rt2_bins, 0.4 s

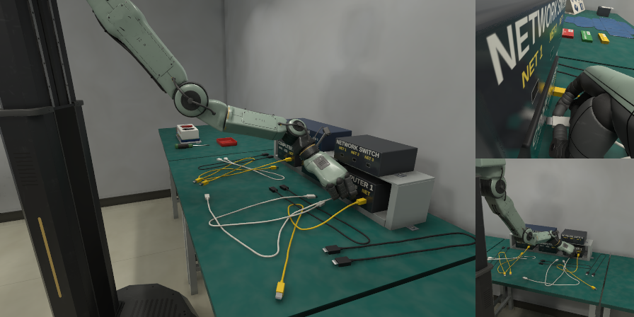R 781 -94 838, 49 5 -87, 14 -99 2, 0, tips 15 44 126, 25 70 130, 8 54 76, -13 52 67. Base. Camera 393 -837 1211, 6 95 -30, 100 -7 -2

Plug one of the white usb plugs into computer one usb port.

0 129 128 128 128 128 128 255 128 128 129 128 127 127 128 128 128 128 128 128 128 128 128
